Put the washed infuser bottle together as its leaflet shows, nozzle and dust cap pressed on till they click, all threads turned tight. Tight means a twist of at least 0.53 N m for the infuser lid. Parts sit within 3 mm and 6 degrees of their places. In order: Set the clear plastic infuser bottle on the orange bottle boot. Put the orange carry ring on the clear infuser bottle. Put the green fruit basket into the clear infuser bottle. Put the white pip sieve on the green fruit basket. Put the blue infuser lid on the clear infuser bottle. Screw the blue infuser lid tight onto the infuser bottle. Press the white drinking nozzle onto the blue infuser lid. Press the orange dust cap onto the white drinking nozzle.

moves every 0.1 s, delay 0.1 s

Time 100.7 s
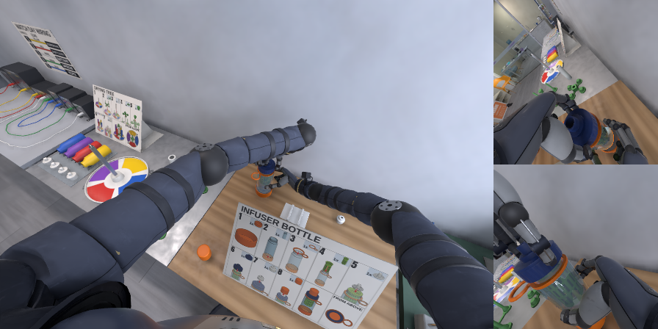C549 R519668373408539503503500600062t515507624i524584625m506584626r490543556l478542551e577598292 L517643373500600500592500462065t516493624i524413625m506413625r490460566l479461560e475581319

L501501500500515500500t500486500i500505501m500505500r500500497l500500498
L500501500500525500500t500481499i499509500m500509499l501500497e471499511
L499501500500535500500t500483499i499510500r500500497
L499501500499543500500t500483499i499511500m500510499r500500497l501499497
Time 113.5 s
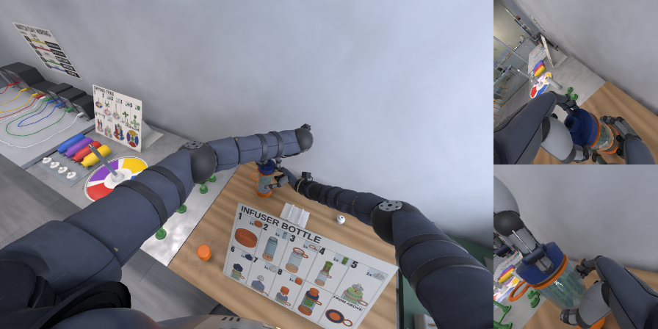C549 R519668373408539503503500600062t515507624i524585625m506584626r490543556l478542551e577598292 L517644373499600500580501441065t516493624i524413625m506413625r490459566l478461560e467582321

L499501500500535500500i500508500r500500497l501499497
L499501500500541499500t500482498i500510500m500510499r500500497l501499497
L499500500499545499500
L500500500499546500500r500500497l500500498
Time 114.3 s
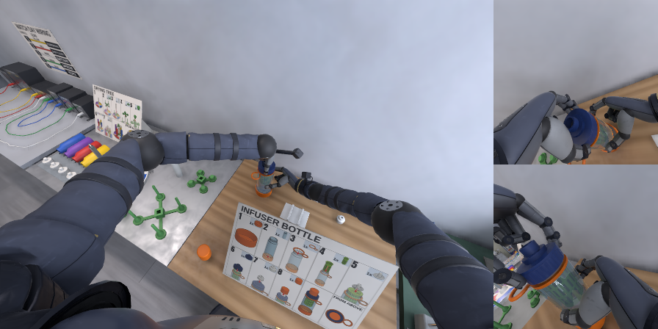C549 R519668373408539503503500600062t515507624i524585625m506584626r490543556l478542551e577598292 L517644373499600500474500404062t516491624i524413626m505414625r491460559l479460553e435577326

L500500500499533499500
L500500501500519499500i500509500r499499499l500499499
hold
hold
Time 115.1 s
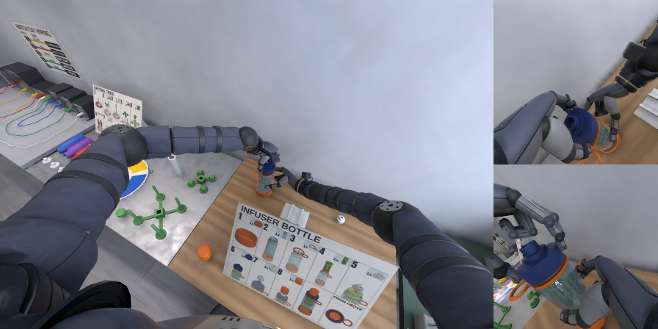C549 R520668373408539504504500600062t515507624i524585625m506584626r490543556l478542551e577598292 L517644373500600500428500431062t517491624i524413626m505414625r490458556l478459551e428574326

L500500500500522500500t497457488i499523497m501522495
L501500499500515500500
Lt492458488m502521495r500500499
Lt490458488
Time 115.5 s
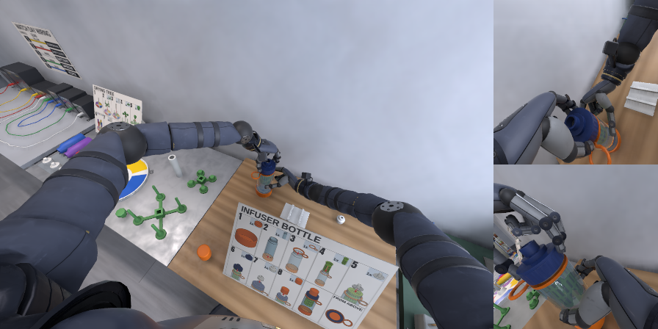C549 R520668373408539505505499600062t516506625i524584625m506583625r490543556l478542551e578598291 L517644373500600500412500453060t523489624i522413625m503415625r490457556l478459551e428573326

hold
L501500499500504500500t489458488i501523497
L501500499500511500500t488457487
L501500498500518500500
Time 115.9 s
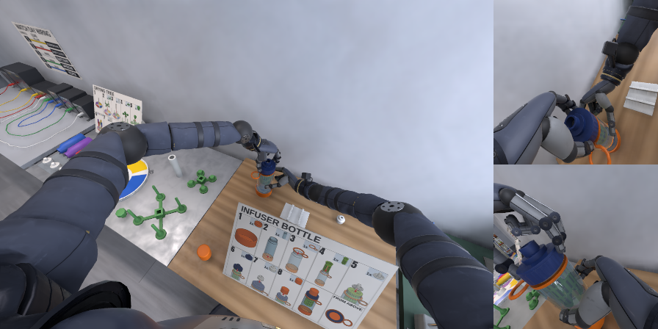C549 R520668373408539505505499600062t516506625i524584625m506583625r490543556l478542551e578598291 L517644373500600500411500454060t522489624i522414625m504415625r490457556l478459551e428573326

Rt500544489i498477497 L501500498500514500500t487457487m503521495
Lt486457487
Rm500483497 L501500497
Lt484457487
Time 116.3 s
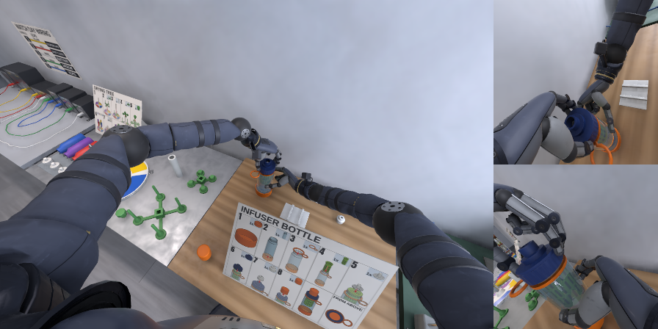C549 R520668374408539506506499600062t517506625i523584625m506582625r490543556l478542551e578598291 L517644373499600500406499466060t522489624i523414625m504415625r490457556l478459551e429575326

R500500500500500500500
L501500497500505500500
Rt498544489i499478497
hold
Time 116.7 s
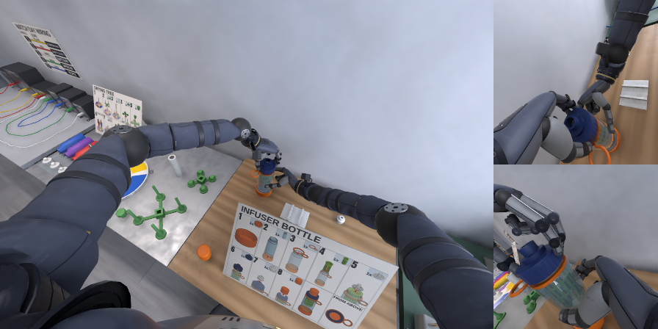C549 R520668374408538509509498600062t517506625i523583625m506582624r490543556l478542551e579599290 L517644373500600500406500466060t519489624i523414625m504415625r490457556l478459551e429575326

Rt498538493i499481498m500486498
R498500499499494500500t498517499i499492500m500494500
R497500498499492500500t500499500i500501500m500501500
R496499497t500499500i500502500m500502501
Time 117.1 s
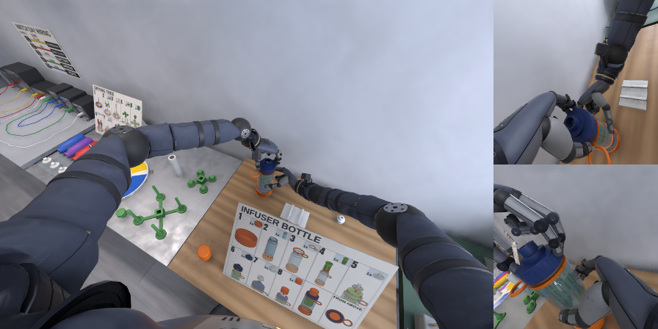C549 R520668374408539508508499600063t518505625i524583625m506582624r490543556l478542551e578599291 L517644373500600500406500466060t518489624i523414625m504415625r490457556l478459551e429575326

R495499497t501496500i500503500m500504501 Lt498457488i499518498m502522495
R505495497t500494499i500503500m500504500 Lt508458490i498515498
R516491497500499500500t499491499i500508500m500510500r500498504l501498502 Lt514458491i497515498
R524488499t498490500i500512501m500516500l500499503 Lt517459491m497524494
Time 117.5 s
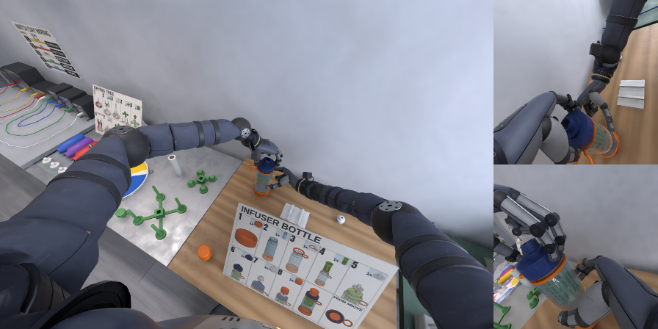C549 R521668373408539503503500600070t517503624i523589625m506586625r490543556l478542551e578598291 L517644372499600500405499469058t496489621i527419625m509413625r490457556l478459551e429575326

R527489499t498494500i500510500m500511500r500498507l501498505 Lt519458491
R518492499i500502500m500504500l500499503 Lt518457490i495516498
R506497500t500501500r500500504
Rt500501500r500500502l500500502 Lt512456489i496518498m499523495
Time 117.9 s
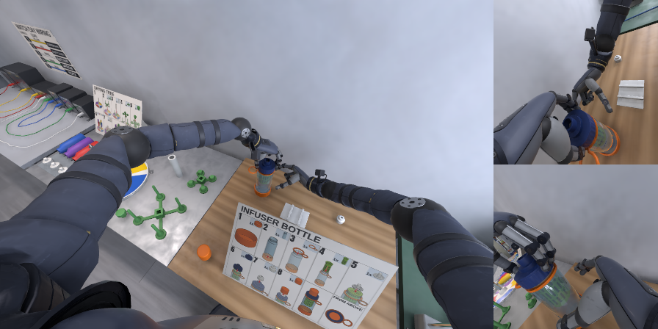C549 R530663373408539503503499600090t515494624i523600625m506599625r490541562l478540556e585593291 L517644372499600500405499470060t507491623i527417625m508414625r490457556l478459551e429575326

Rr500500502
Rr500500502
Ri500501500m500497500
Rt500498500i498503500m499479496
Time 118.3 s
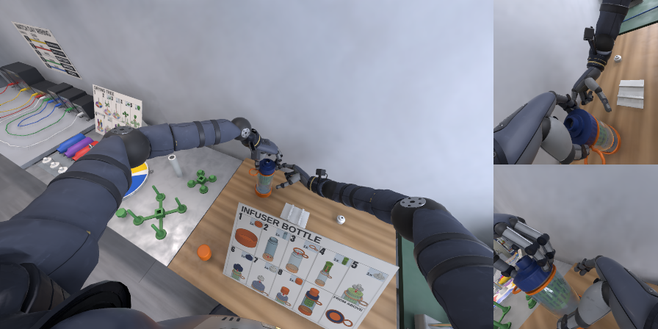C549 R531663373408539503503499600088t515495624i523598626m506599625r490541565l478540558e585593291 L517644372499600500405499470061t513491624i526416625m507415625r490457556l478459551e429576326

Rt500495499i495505499m499459481 Lt507455488m499521495
Rt500494499i493505498m500452459l501500501
Rt500495499i494504498m501468456
hold
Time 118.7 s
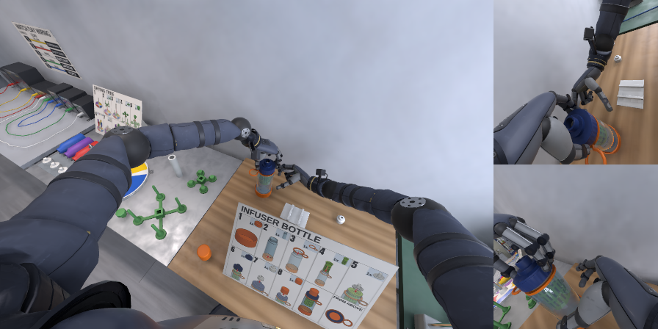C549 R531663373408539503503499600074t515491624i519603625m505557605r490541566l478540558e585593291 L517644372499600500405499470061t515491624i525416626m506415625r490457556l478459551e429576326

Rl500499501
Rm500499496 Lt505456488i497521497
Rt500502501i500498501 Lt505457490i497520498
R506500497500500499500t500514501i500484502m500500499 L500500500500499500500t502479498i498509500m500510499
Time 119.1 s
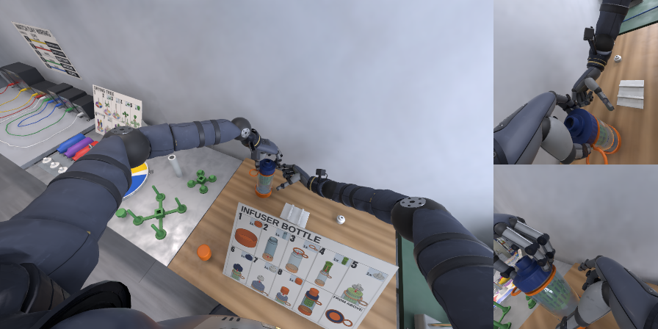C549 R531663373408539503503499600072t515488623i515606623m506544575r490541566l479539559e585593291 L517644372499600500405499470061t516491624i525415626m506415625r490457556l478459551e429576326

R515500492500500497500t500516501i500482502 L500500500500498500500t499500500i501500500m500499500
R526501487499501494500t500513501i500486501 Lt499502500i500499500m500498500
R536502481499501492500i500496500 L500500500500501500500t499502500i500497500m500497500
R542501478500501492500t500507499i500501501 L500493500t500503500i500496500m500496500
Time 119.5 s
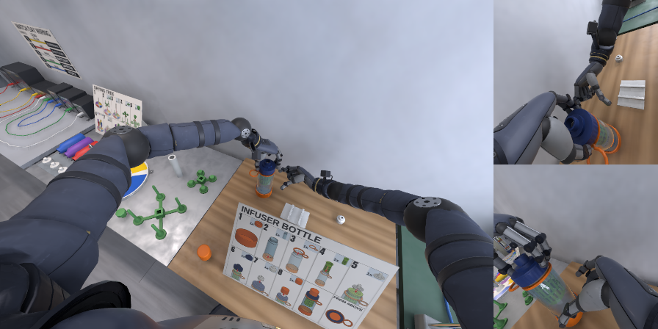C549 R537664370410543503504500600049t515502626i515588626m506543574r490541566l478539559e592590289 L517644372500600500405500468065t516493624i526414626m506413625r490457556l478459551e429575326

R544502477499501491500t500515497i500506501m500500498r500500499l501500499 L500482500t499509499i500491500m500492500r500501502l500501501
R544502477499501490500t500495499i500505500m500500499r500499500l501500500 L496473501499499499500t499509500i499491500m500492500r500501504l500501503
R543502476499500491500t500498500i500499499m500500501 L489470502497496498500t499505500i499496500m500496500r500503505l501503504
R543502476499500491500t500501500i500499500m500500501 L483473504495493496500i499501500r500501506l501501505
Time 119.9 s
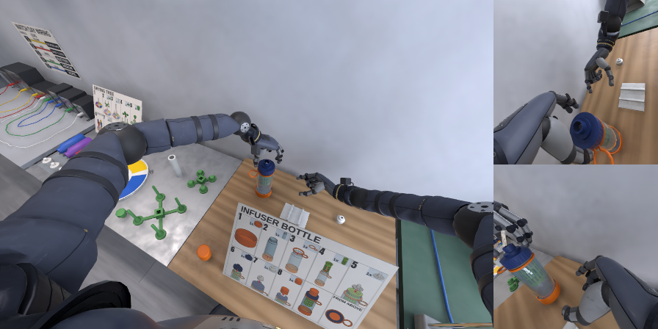C549 R556665360417555505506500600040t515513625i515593627m506544573r490540566l479539559e607582281 L516637373500600499405500469081t515501624i525405626m506406625r490458558l478459552e427572326

R543502477499501490500t501523497i501483501m500500498r500501498l500501498 L478481506492489494500t500498500m500501500e478492496
R544502477499501490500t500500499i500498499m501500500r500501500l500500501 L474487506491487493500r500499503l500500503
R544502477499501491500t500493500i500502499m500500501l500500501 L470489507491487493500r500500502
R543503477499501491500i499504499r500500501 L469491507490487493500i499500500r500500502l500500502
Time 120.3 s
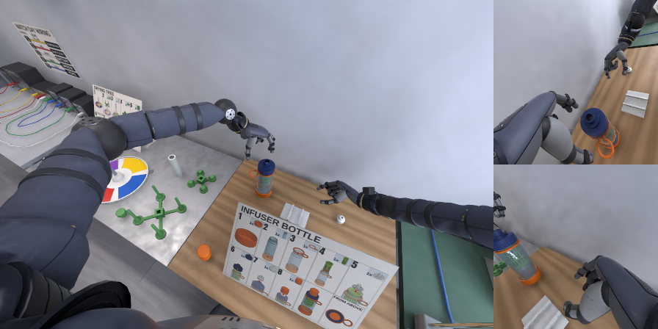C549 R576666350426567505508500600027t516521624i516582627m506544573r490541565l479539558e617575273 L508627375509599490411504454081t515501624i524406626m506405625r490459564l479461557e417569324

R543503478500501491500 L469492506490487493500
R541506477499501490500 L471493506491487492500r500500501
R539510478499501490500 L474496506491488492500
R527516483499501490500 L474498506491488493500e482500490
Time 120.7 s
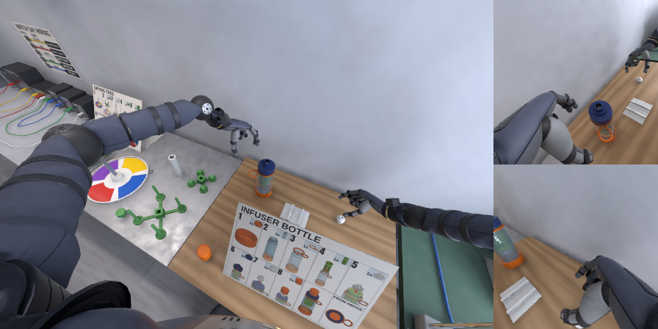C549 R596669339437577506510500600041t515508624i515586626m506544575r490541566l479539560e624571264 L495624377524595479423505437080t515501624i523406626m506405625r490459566l478461559e406570319

R511521491499501491500 L473499506491487493500
R501517497500500494500 L472500506491487493500
R499508499 L471501506491488493500
L474501505492489494500
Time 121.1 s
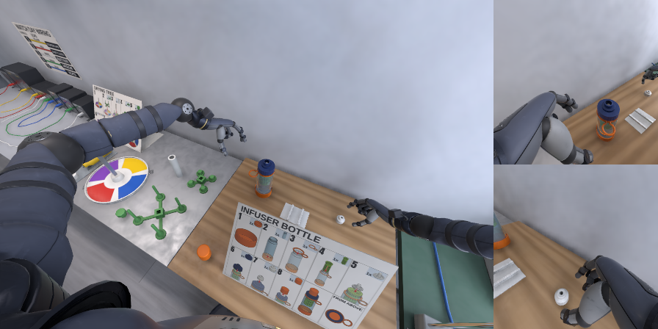C549 R603677335447584506511500599042t515508624i515586626m506544575r490541566l479539560e625574261 L483623379539588472437503422080t515501624i523406626m506405625r490460566l478461559e398571315

L480501503494491495500
L488501502496495497500
hold
hold
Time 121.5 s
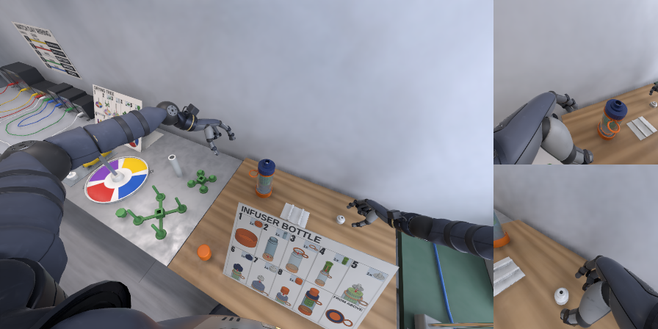C549 R603677335447585506511500599042t515508624i515586626m506544575r490541566l479539560e625574261 L475623381549582470448500415080t515501624i523406626m506405625r490460566l478461559e393573311

hold
hold
R496506500t499505500i500497500
R492513501
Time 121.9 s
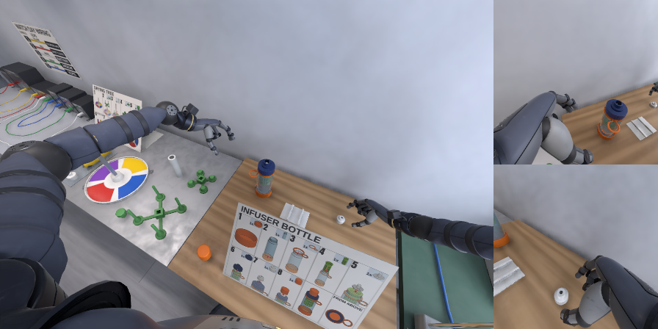C549 R603677334447585506511500599042t515508624i515586626m506544575r490541566l479539560e625574261 L475623381549582470448500415080t515501624i523406626m506405625r490460566l478461559e393573311

R489517502t500505500i500497500
R489518502t500503500i500496500
R490516501t500503500i500496500
R491513500t500503500i500496500
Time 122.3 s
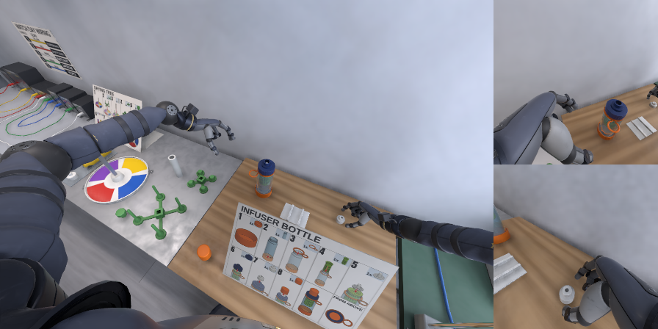C549 R599684335447584506511500599034t515514624i515582626m506544575r490541566l479539560e622580263 L475623381549582470448500415080t515501624i523406626m506405625r490460566l478461559e393573311

R495508500t500503500i500494500
Rt500504500
Rt500504500i500494500
Rt500504500i500493500
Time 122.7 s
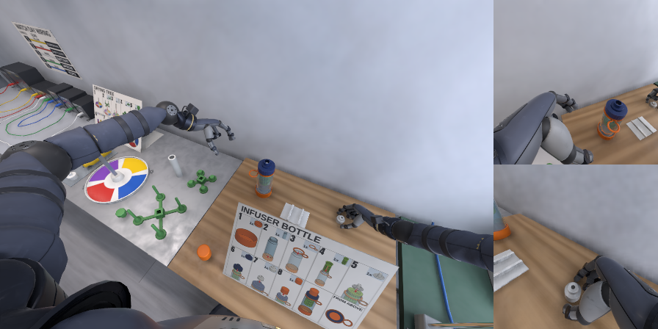C549 R597687335447584506510500599028t515517625i515576626m506544575r490541566l479539560e620584263 L475623381549582470448500415080t515501624i523406626m506405625r490460566l478461559e393573311

Rt500504500i500493500
Rt500504500i500493500
Rt500505500i500493500
Rt500505500i500493500
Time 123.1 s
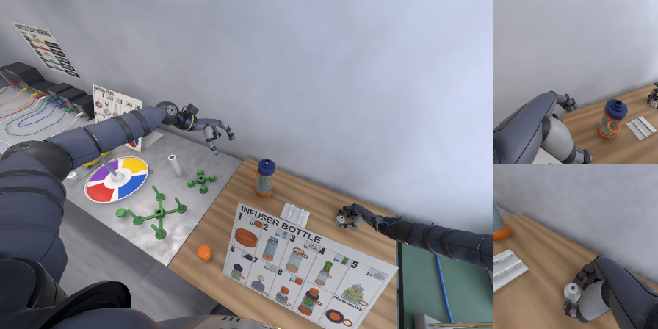C549 R597687335447585506511500599020t515521625i515568626m506544575r490541566l479539560e621584263 L475623381549582470448500415080t515501624i523406626m506405625r490460566l478461559e393573311

Rt500504499i500494498m500500499
Rt501513497i502487496m500500497r500500498l500500498
Rt502521494i504480492r500500497l501500497
Rt502523494i504479493m500500497
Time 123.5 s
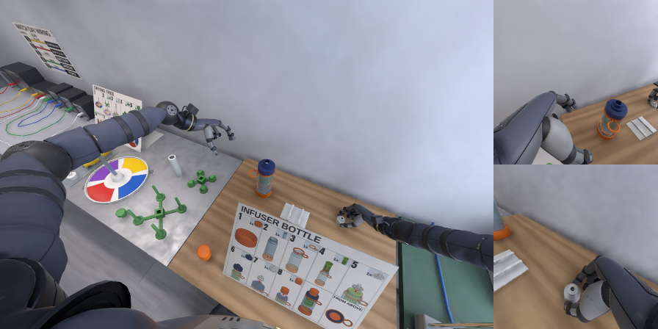C549 R597687335447585506511500599017t515522625i515565626m506544574r490541566l479539559e621584263 L475623381549582470448500415080t515501624i523406626m506405625r490460566l478461559e393573311

Rt502524493i503478492m500500497r500500497l501501497
R499495500m500500497r500500497
R497485501m500500497l500500498
R492474504t503522494m500500497r500500497l500500498
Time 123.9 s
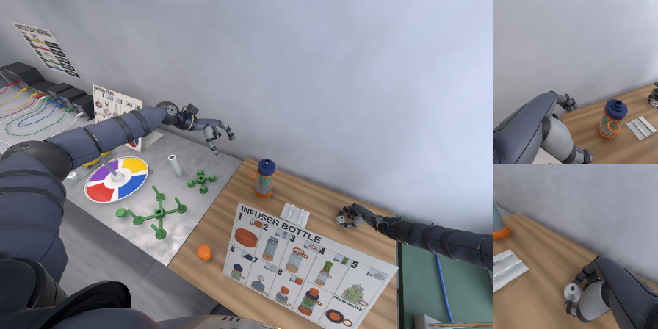C549 R597687335447585506511500599016t515523624i515565625m506544570r490540562l479540555e621583263 L475623381549582470448500415080t515501624i523406626m506405625r490460566l478461559e393573311

R483466508499500500500
R476461511m500500497r500501497l500501498
R474460512
R471462513500500500500t502523494m500500497r500501498l500501498
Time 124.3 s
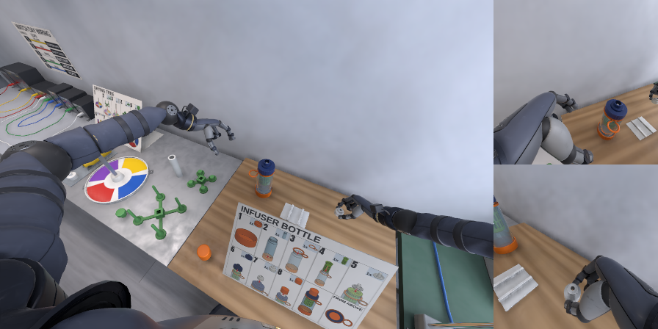C549 R590673339447585506511500599016t515523624i515565625m506544566r490541559l479540553e625573262 L475623381549582470448500415080t515501624i523406626m506405625r490460566l478461559e393573311

R469463515
R467465516
R465468516m500501499r499501499l500501499
R463471517
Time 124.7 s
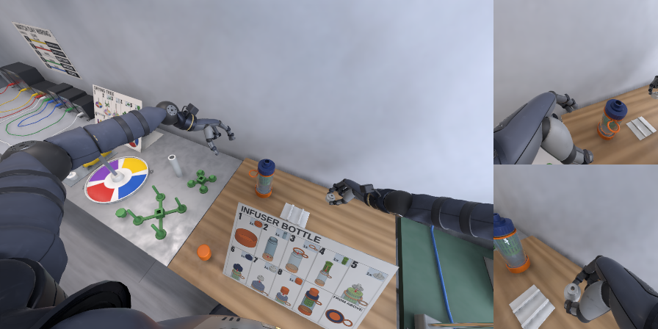C549 R576656345447585506511500599016t515523624i515565625m506544564r490541557l478541551e625564264 L475623381549582470448500415080t515501624i523406626m506405625r490460566l478461559e393573311

R461472519
R461474519
R460476518
R460476519
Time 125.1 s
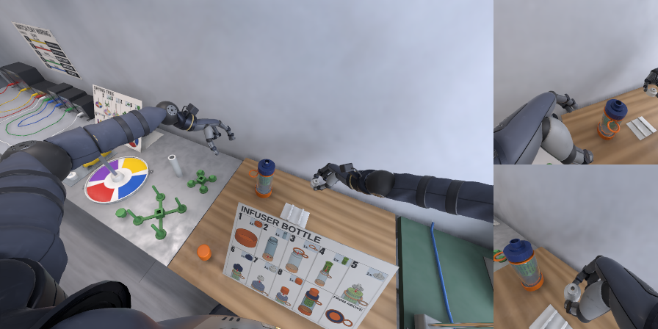C549 R560644353447585506511500599016t515523624i515565625m506545563r490542556l478542551e622561271 L475623381549582470448500415080t515501624i523406626m506405625r490460566l478461559e393573311

R459477519
R458479520
R457483521
R457488521
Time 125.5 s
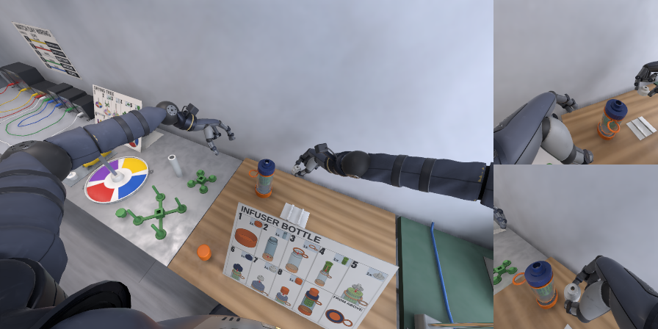C549 R541634362447585506511500599016t515523624i515565625m506545563r490542556l478542551e613559281 L475623381549582470448500415080t515501624i523406626m506405625r490460566l478461559e393573311

R457493520
R462497518
R470500514
R480502509
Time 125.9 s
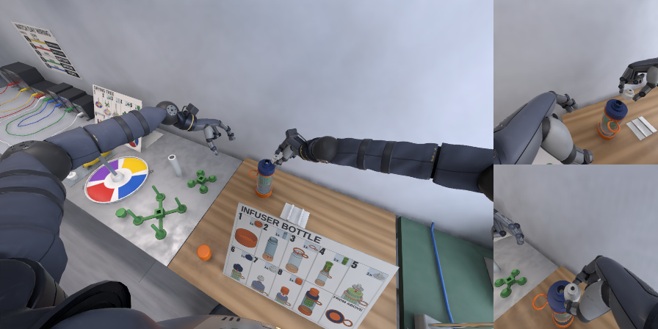C549 R523630370447585505511500599016t515523624i515565625m506545563r490542556l478542551e601560292 L475623381549582470448500415080t515501624i523406626m506405625r490460566l478461559e393573311

R491501504
hold
hold
hold
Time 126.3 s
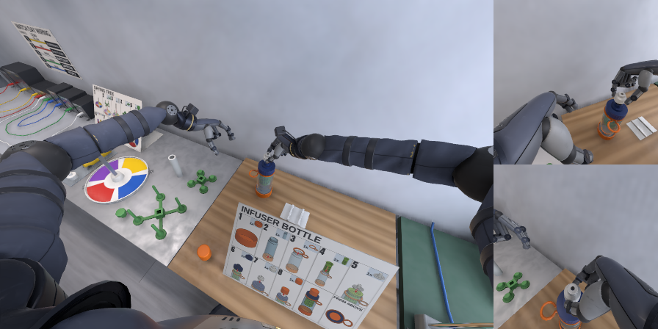C549 R518631373447585506511500599016t515523624i515565625m506545563r490542556l478542551e596561295 L475623381549582470448500415080t515501624i523406626m506405625r490460566l478461559e393573311

hold
R500504499
R500508499
hold
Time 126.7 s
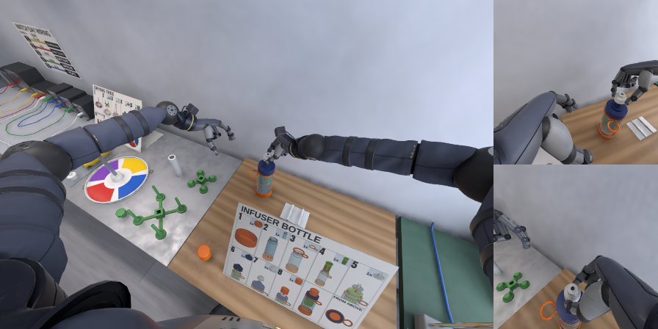C549 R518632373447585506511500599016t515523624i515565625m506545563r490542556l478542551e596562295 L475623381549582470448500415080t515501624i523406626m506405625r490460566l478461559e393573311

hold
R500500500
hold
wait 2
R500502500
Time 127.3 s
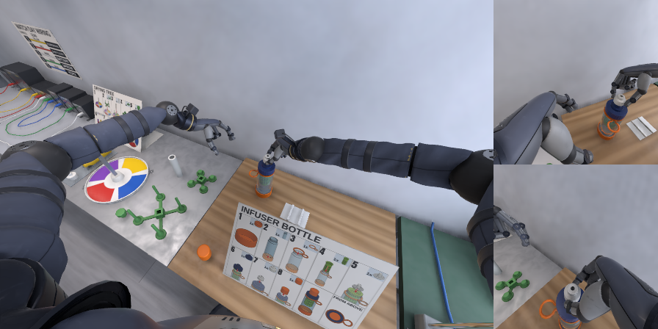C549 R518633373447585506511500599016t515523624i515565625m506545563r490542556l478542551e596563295 L475623381549582470448500415080t515501624i523406626m506405625r490460566l478461559e393573311

R500503500
R500504499
R500504499
R501504500499500500500
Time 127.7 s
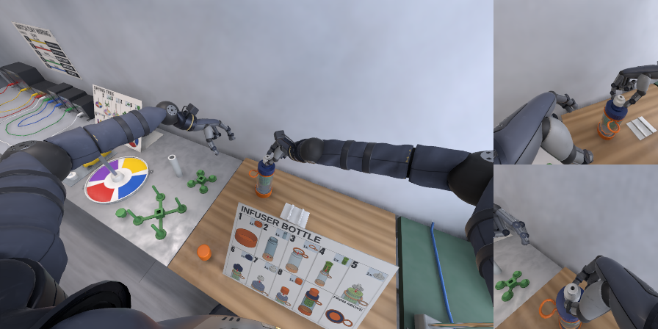C549 R517634373447585506511500599016t515523624i515565625m506545563r490542556l478542551e596564295 L475623381549582470448500415080t515501624i523406626m506405625r490460566l478461559e393573311

R501504500
hold
hold
hold
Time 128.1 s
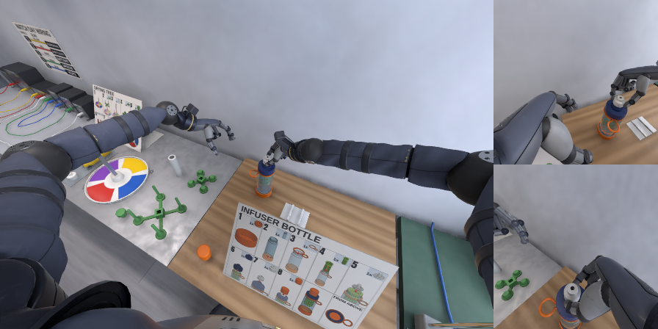C549 R518635373447585505511501599016t515523624i515565625m506545563r490542556l478542551e595564295 L475623381549582470448500415080t515501624i523406626m506405625r490460566l478461559e393573311

R500505499t503533488i506469487r500501500
R500508500t504540483i508463481
R500510500t504541483i508462481
R500512500
R501513500i508461480
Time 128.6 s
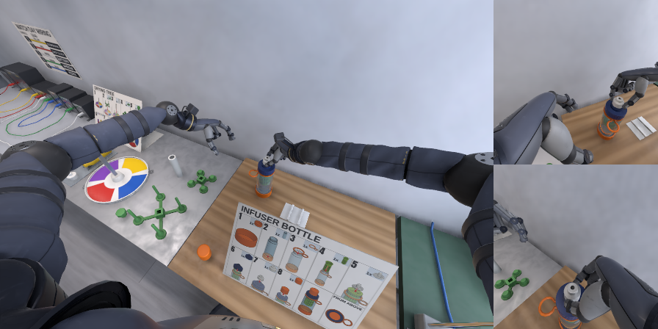C549 R517637373447584505511501599015t516524624i515565625m506545563r490543556l478542551e595565296 L475623381549582470448500415080t515501624i523406626m506405625r490460566l478461559e393573311

R501514499
R500514500 L500501502
R500510501
R500506499e499498501
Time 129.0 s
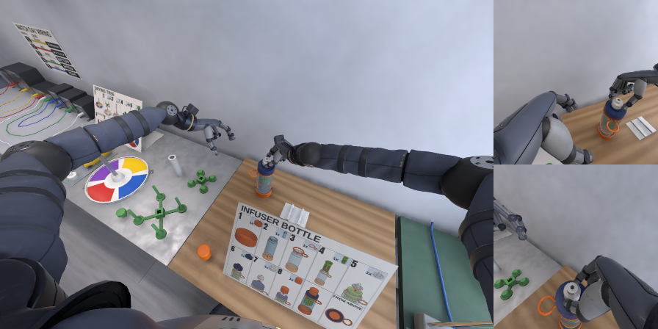C549 R518638373446584506511500599015t517525624i515565625m506545563r490543556l478542551e595567296 L475623381549582470448500415080t515501624i523406626m506405625r490460566l478461559e393573311

R500503499
R500503500
R500503500
hold
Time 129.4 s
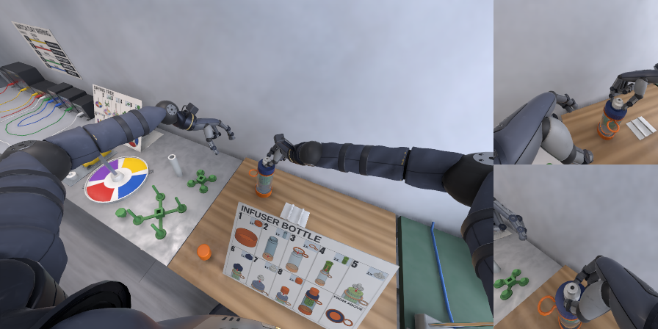C549 R518637373447584505511500599015t516524624i515565625m506545563r490543556l478542551e595565296 L475623381549582470448500415080t515501624i523406626m506405625r490460566l478461559e393573311

hold
R500500500500500500500t502540482r500500499
hold
hold
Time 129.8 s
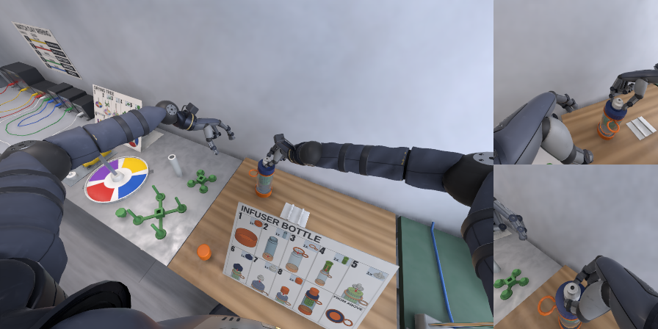C549 R518637373447585506511500599015t516524624i515565625m506545563r490543556l478542551e595565296 L475623381549582470448500415080t515501624i523406626m506405625r490460566l478461559e393573311

hold
hold
R500500500
hold
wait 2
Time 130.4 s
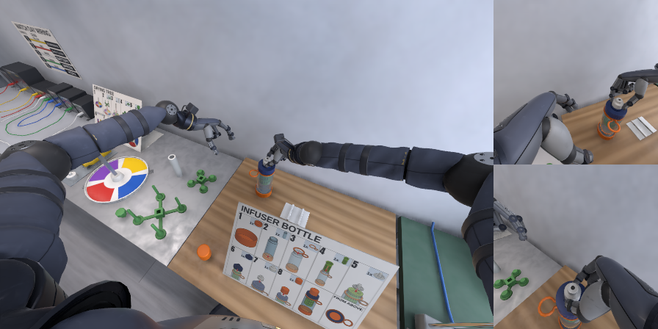C549 R518637373447585506511500599015t515525624i515565625m506545563r490543556l478542551e595565295 L475623381549582470448500415080t515501624i523406626m506405625r490460566l478461559e393572311

R500502500500499500500t502532488i506467485 L497504491500496500500t500496500i500502500m500503500
R500504500t501513497i502487496 L493509481500493500500i500503500m500504500
Rt500499500i500501500 L488515469500490500500t500498500i500499500m501500500
R501502499t500499500i500502500 L486520460500487500500t500491501i500503500m500504500r500500499
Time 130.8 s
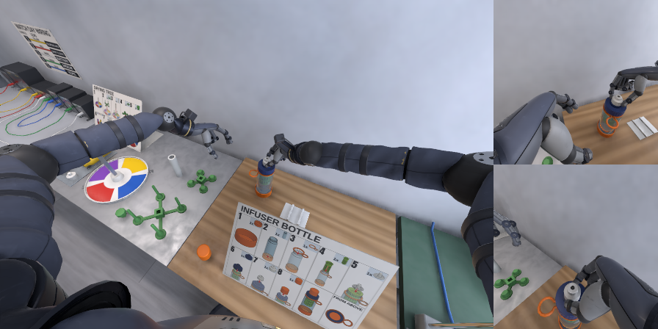C549 R518637373447584505510500599016t515524624i515565626m506545563r490543556l478542551e595565296 L473625376551582474454500411075t515498624i523408626m506408625r490460566l478461559e389572308

R505495499500501499500t500498500i500503500 L487520459500487500500t500499500i500502500m500501500r500500501
R509487499t500497500i500504500 L488518462500489499500t500494500i500502500m500503500r500501500
R515481498500501501500t500491500i500511500m500499505r500499502l500499501 L490517464499489499500t500504500m500499500r500500501
R523478496500503502500t500492500m500498507r500498506l501498505 L490517464499489500500t500503500
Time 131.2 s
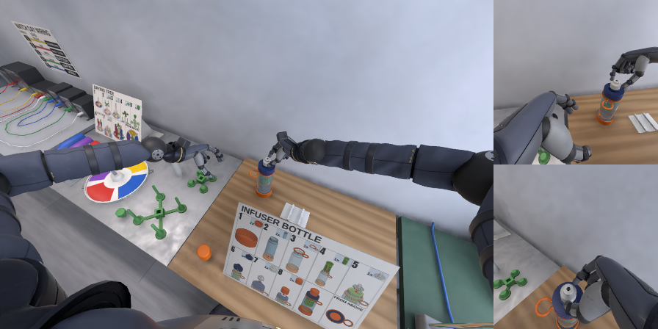C549 R521634372447585506511500599022t515521624i515570626m506545563r490543556l478542551e597563294 L467634359555582484472500404069t515493624i523409626m506410625r490460566l478461559e377569295

R528476494501505502500t500495500m500498508r500499505l500498504 L489517464500489500500m500499500e485513470
R533478492501507504500t500499500i500502500m500500506r500499503l501499506 L488517463500488500500e486514468
R539484489501510505500t500501500m500501504r500500502 L487519462500487500500e488508471
R544488488502512505500r500500502l501499504 L488520460500487500500e490503475
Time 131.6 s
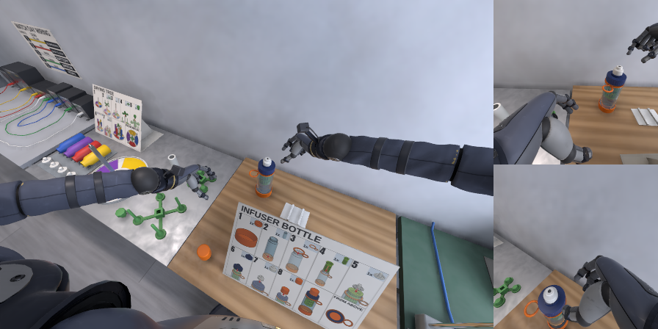C549 R534624370444582512521500598032t515514624i515579626m506543572r490541561l478540556e607558287 L462641343557582494489500401073t515497625i523409626m506409625r490460566l479461559e370573282

R547494487502513507500r500500502l500500502 L487521457500486500500
R547500487502513507500m500500501r500500502 L486522454500485500500
R539502490502511505500r500500502l500500501 L486523453500484499500
R527503493501508504500r500500502 L485523453501484499500
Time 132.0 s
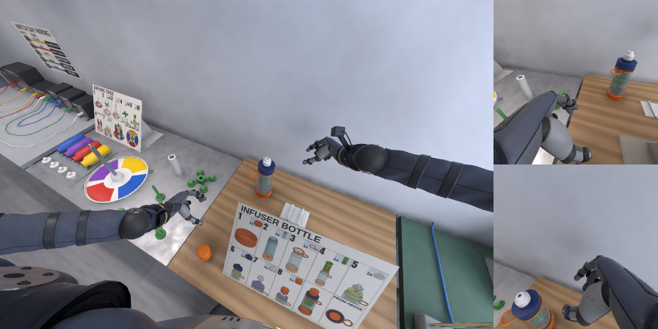C549 R554622365441576526539499592031t515515624i515579626m506544574r490541564l478539559e620562272 L456651324557582506511500401073t515497625i523409626m506409625r490460566l479461559e366573271

R512502497 L485524453500485499500
R502501500500501500500 L487526455500486499500
L490529460500485500500
L494531467500485500500
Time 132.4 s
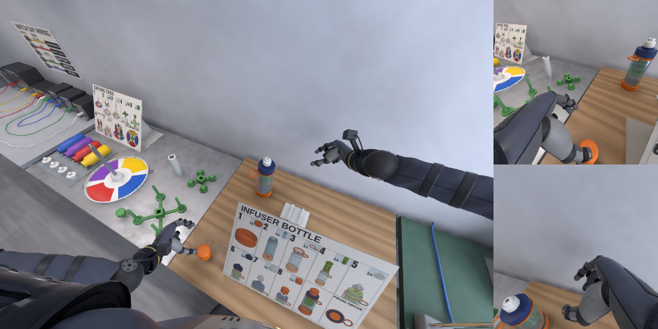C549 R559623364440575530544500590031t515515624i515579626m506544574r490541565l478539560e624565266 L450662304555581520534500406073t515497625i523409626m506409625r490460566l479461559e365578264

R501500499 L500528481500487500500
L503521494500491500500
L503511499
hold
